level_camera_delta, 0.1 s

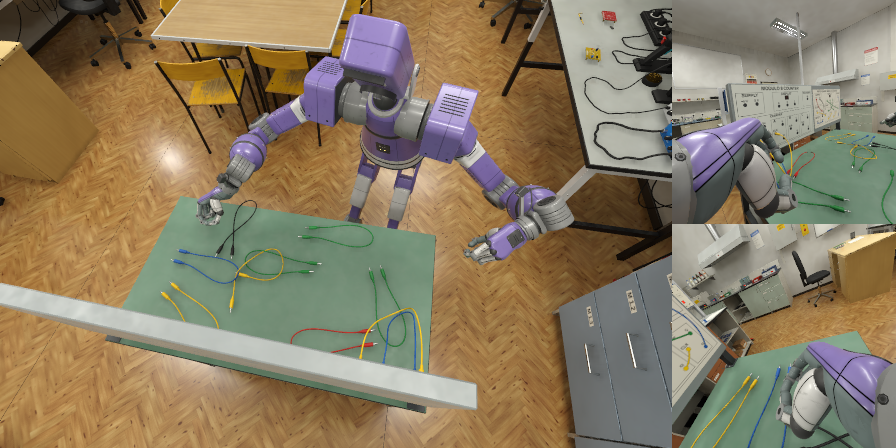R -451 883 498, -11 57 -81, -94 22 28, 0, tips 17 40 106, 20 50 107, 7 45 62, -10 43 56. L 314 785 355, -65 75 6, 55 42 72, 10, tips 18 -29 106, 17 -65 108, 6 -44 74, -10 -40 66. Base. Camera 1018, -4 87 49, 100 4 0

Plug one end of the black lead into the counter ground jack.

R504509502504496502500t501493500i499509501m500499506r500498505 L500500500500500500501t500500500i500501500m500500500r500500500 B500500500
